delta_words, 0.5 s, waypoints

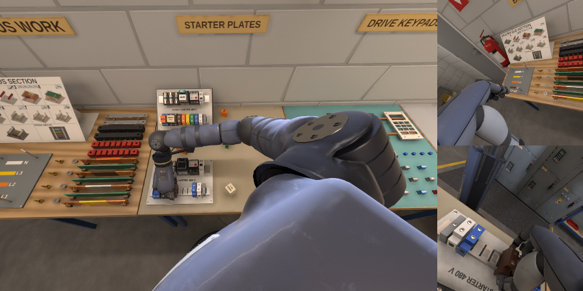R -177 687 228, 2 100 0, 3 0 -100, 33, tips 15 13 124, 14 79 125, 7 45 63, -10 43 56, -22 41 51. L -566 297 1, 0 100 0, 70 0 -72, 96, tips 15 12 123, 21 -106 124, 4 -106 125, -13 -107 122, -28 -104 102. Base. Head -44 57. Camera 727, 0 84 54, 100 0 0

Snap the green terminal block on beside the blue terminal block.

R right 18 up 60 away 19 tipaway 0 open 8t500495500i501506500m500499508r500498506l500499505 L right 0 B500500500
